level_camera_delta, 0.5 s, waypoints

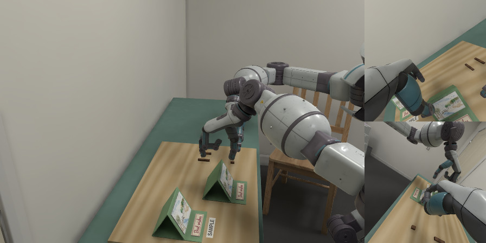R 205 609 1179, -7 97 -25, -22 -26 -94, 0, tips 45 96 117, 40 136 150, 8 50 80. L 113 541 977, 0 100 0, 98 0 -21, 50, tips 21 -10 153, 21 -106 155, 8 -55 93. Camera 719, 0 40 92, 100 1 0

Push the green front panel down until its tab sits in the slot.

R498485517500500499500t500500500i500500500m500500500 L500498499500500500501t500500500i500500500m500500500
